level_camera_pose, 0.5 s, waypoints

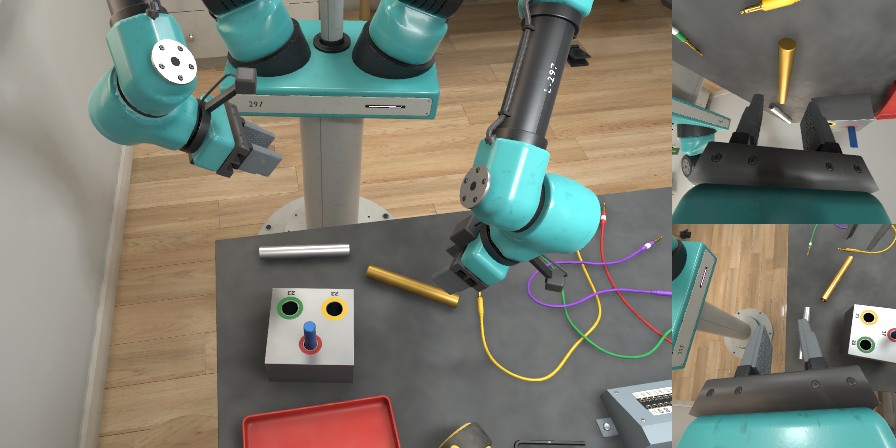R -98 518 553, 75 63 23, 29 0 -96, 35. L 173 636 440, -41 89 21, -49 -3 -87, 48. Camera 732, 0 77 63, 100 0 0
R475629388575563523529500404035 L543659360459589521451497413048

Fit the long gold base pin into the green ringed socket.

R475630388575563523529500404034 L543678361454587520460500408048
